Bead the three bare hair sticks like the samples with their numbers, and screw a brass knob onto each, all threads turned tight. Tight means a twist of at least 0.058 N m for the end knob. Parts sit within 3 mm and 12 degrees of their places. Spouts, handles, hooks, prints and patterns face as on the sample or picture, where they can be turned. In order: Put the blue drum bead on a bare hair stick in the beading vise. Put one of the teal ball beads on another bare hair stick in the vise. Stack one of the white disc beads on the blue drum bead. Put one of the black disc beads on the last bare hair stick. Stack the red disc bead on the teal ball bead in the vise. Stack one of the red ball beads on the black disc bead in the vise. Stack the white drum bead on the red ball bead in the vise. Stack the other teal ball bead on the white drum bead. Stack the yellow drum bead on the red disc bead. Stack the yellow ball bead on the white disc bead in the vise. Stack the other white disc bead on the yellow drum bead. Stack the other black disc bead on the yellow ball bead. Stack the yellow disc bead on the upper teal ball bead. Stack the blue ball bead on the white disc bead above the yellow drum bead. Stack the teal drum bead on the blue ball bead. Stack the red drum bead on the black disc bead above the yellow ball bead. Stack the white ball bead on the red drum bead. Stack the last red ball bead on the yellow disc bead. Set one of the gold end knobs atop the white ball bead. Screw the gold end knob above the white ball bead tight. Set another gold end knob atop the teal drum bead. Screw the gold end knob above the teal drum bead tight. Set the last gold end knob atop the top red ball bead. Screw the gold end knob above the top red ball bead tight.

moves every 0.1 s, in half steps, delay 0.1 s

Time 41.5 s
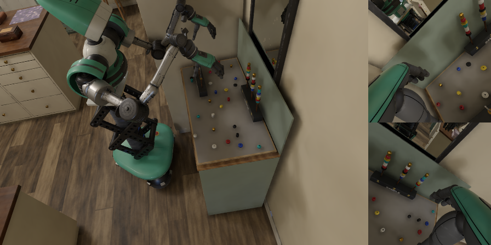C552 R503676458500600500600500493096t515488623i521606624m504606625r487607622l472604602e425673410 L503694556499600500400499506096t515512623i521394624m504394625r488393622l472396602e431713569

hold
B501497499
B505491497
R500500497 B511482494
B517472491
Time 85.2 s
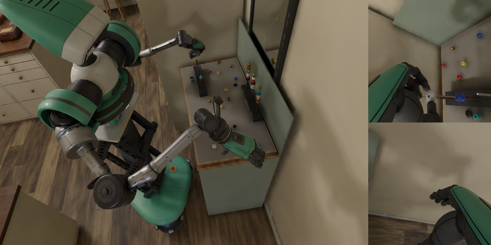C552 R524676352500600500597500476096t515488623i521606624m504606625r487607622l472604602e429654318 L489712540480594528420500441010t517472606i518437608m507456569r490459561l479460556e400692528

L500522500
hold
L500500500
hold
Li500502500
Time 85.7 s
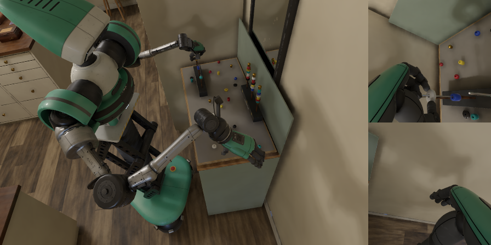C552 R524676352500600500597500476096t515488623i521606624m504606625r487607622l472604602e429654318 L489716540480594528420500441010t517472606i518437608m507456569r490459561l479460556e399693527

Li500501500
L500500500500502500500t500501500i500499500
L500500500500500500500t500502500
L500498500500498500500t500503500i500498499
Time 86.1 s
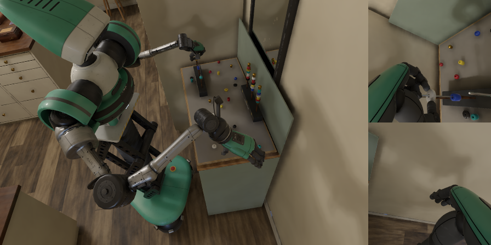C552 R524676352500600500597500476096t515488623i521606624m504606625r487607622l472604602e429654318 L489716541480594528419500441011t517472606i518436609m507456569r490459561l479460556e399693527

Lt500503500i500498499
L500496500500502500500t499505500i499493500m500500501r500500501l500500501
L498478499t498510501i499488500m500500503r500500502l500500502
L497458500500500500500t497514508i497485506m500500504l500501502
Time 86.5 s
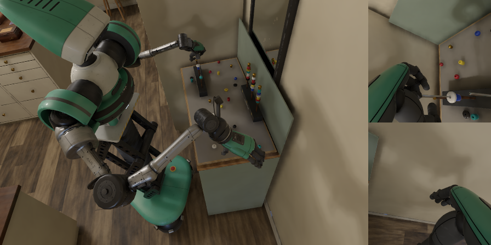C552 R524676352500600500597500476096t515488623i521606624m504606625r487607622l472604602e429654318 L489716541480594528419500441017t517476606i518433608m507456569r490459561l479460556e399693527

L494452501498498499500t498512510i498488509r500500502l500501502
L487462503495496496500t500508508i499493508m500500502r500500502
L471496507491496492500t499503503i500496504l500500502
L454534512488494490500t499501501r499500502
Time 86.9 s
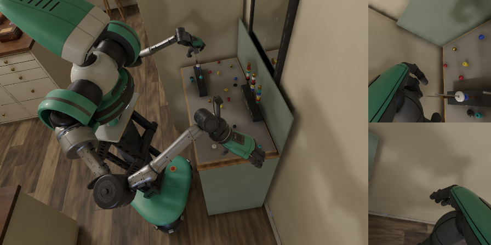C552 R525676352500600500597500476096t515488623i521606624m504606625r487607622l472604602e429654318 L488707541481595527420501440039t514491616i515417616m506456573r490459564l478461558e400693528

L443562516483492486500t501500500r500501501e403508448
L441576516481492485500t501500500r500501501l501500500
L447586514480492484500e408494436
L460594511481492482500e420480456
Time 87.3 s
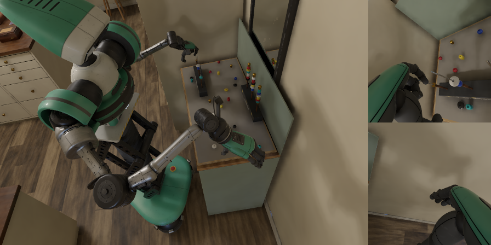C552 R524676352500600500597500476096t515488623i521606624m504606625r487607622l472604602e429654318 L478719543489598514423501436041t515491617i515415617m506456574r490460566l478461560e382694517

L470598509481490482500e435468481
L477600507480490484500e455472489
L482598506480492484500e474490479
L488594506481492482500e489506473
